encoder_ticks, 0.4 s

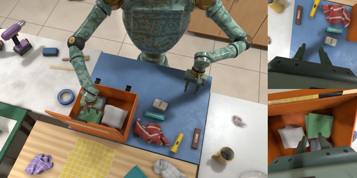R joints 64 42 -69 72 93 -97 64, 551 -344 123, 8 -8 -99, -13 -99 7, 40. L joints 50 52 -58 124 82 -102 76, 437 203 199, 36 -12 -93, -31 -95 0, 46. Torso joints 410. Base. Camera 1069 -60 1368, -47 -4 -88, -5 100 -2
2777,2528,1262,2863,3102,942,2782,40,2615,2634,1391,3462,2982,892,2908,46,410,0,0,2048

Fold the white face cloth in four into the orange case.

2780,2508,1277,2871,3132,939,2639,43,2614,2635,1391,3462,2982,893,2908,46,410,0,0,2048
